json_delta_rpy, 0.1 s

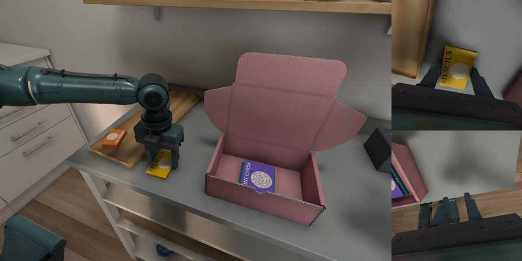R 380 -236 962, -1 -1 -100, 3 -100 1, 32. L 401 242 834, 0 1 -100, 6 -100 -1, 60. Base. Head 22 38. Camera 110 32 1214, 73 29 -62, 37 -93 0

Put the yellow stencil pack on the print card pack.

{"left": {"grip": 0.49}}
